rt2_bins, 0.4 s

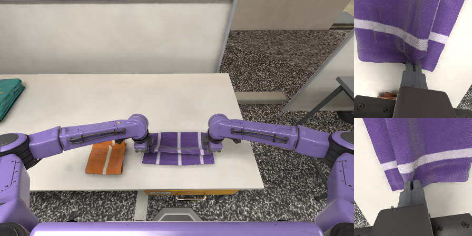R 429 -159 835, 0 0 -100, 100 1 0, 4. L 430 149 834, 0 0 -100, -100 -1 0, 2. Base. Head 0 54. Camera 123 0 1523, 58 0 -81, 0 -100 0

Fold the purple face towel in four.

0 121 127 115 128 128 128 239 121 129 115 128 128 128 255 128 128 128 128 128
